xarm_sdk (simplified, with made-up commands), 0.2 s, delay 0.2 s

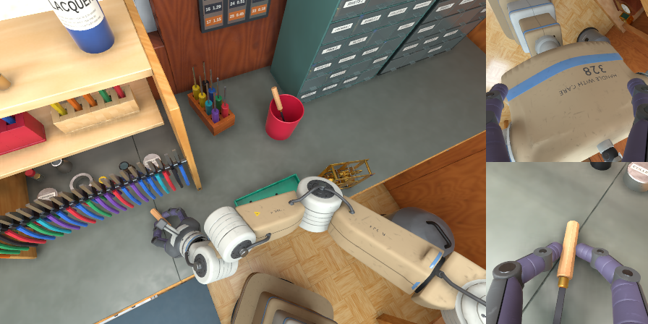R 601 -257 19, 73 -18 -66, -24 -97 0, 12, tips 0 -12 146, 0 16 147. L 252 70 342, -39 -33 -86, -4 -93 37, 126, tips 0 75 146, 0 -74 147. Camera 413 -217 664, 7 -39 -92, -94 -34 8
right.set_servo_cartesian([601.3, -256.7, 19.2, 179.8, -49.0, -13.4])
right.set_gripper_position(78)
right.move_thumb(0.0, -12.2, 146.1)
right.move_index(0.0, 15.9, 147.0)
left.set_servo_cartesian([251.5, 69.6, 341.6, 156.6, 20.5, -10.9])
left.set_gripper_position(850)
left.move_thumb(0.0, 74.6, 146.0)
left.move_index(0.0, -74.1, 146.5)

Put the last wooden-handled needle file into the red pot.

right.set_servo_cartesian([552.5, -261.8, 19.3, 179.5, -28.7, -3.7])
right.set_gripper_position(0)
right.move_thumb(0.0, -8.6, 144.6)
right.move_index(0.0, 8.5, 144.0)
left.set_servo_cartesian([251.8, 69.7, 341.5, 156.6, 20.5, -11.0])
